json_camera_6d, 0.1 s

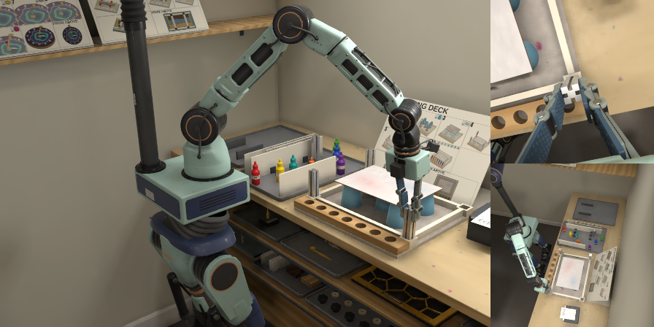R 439 128 1458, 18 87 46, 61 27 -75, 23. Base. Camera 1647, -4 -93 -37
{"arm": {"position": [0.439, 0.128, 1.458], "rotation": [0.771, -0.416, 0.483, 0.611, 0.266, -0.746], "gripper": 0.023}, "base": [0.000, 0.000, 0.000]}

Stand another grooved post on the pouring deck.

{"arm": {"position": [0.439, 0.128, 1.458], "rotation": [0.771, -0.415, 0.483, 0.611, 0.266, -0.746], "gripper": 0.036}, "base": [0.000, 0.000, 0.000]}
